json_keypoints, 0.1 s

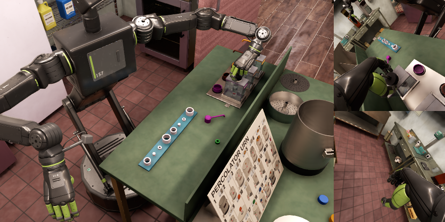R 541 -396 265, 1 0 -100, 93 -37 1, 50, tips 15 14 124, 21 79 125, 4 80 125, -12 80 122, -27 82 109. L 380 535 152, 0 -1 -100, 0 100 -1, 39, tips 15 -19 124, 25 -73 125, 6 -73 125, -10 -42 56, -22 -41 51. Base. Camera 1016 -423 1066, -54 43 -73, 63 78 -1
{"right": {"points": [540.0, -395.6, 384.6, 508.1, -383.0, 264.4, 573.5, -408.7, 264.9], "thumb": [15.0, 14.2, 124.1], "index": [21.0, 79.4, 125.2], "middle": [4.1, 79.7, 125.4], "ring": [-12.4, 79.9, 121.8], "little": [-27.2, 81.7, 109.1]}, "left": {"points": [379.4, 536.5, 271.8, 379.7, 565.0, 151.5, 379.5, 505.9, 152.1], "thumb": [15.4, -19.0, 124.4], "index": [24.5, -73.0, 125.5], "middle": [6.1, -73.2, 124.7], "ring": [-10.4, -42.4, 56.0], "little": [-21.6, -41.5, 51.2]}, "base": [0.0, 0.0, 0.000]}

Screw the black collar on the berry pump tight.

{"right": {"points": [540.1, -395.6, 384.5, 508.0, -383.0, 264.3, 573.7, -408.8, 264.8], "thumb": [15.1, 14.8, 124.5], "index": [20.9, 79.7, 125.2], "middle": [4.0, 79.5, 125.4], "ring": [-12.5, 80.6, 121.7], "little": [-27.1, 81.8, 109.1]}, "left": {"points": [379.0, 537.2, 271.6, 372.4, 568.4, 151.2, 385.9, 503.3, 152.0], "thumb": [15.5, -15.3, 124.5], "index": [24.6, -77.0, 125.6], "middle": [6.0, -77.6, 124.8], "ring": [-10.4, -41.4, 60.0], "little": [-21.6, -39.9, 54.8]}, "base": [0.1, -0.1, 0.000]}
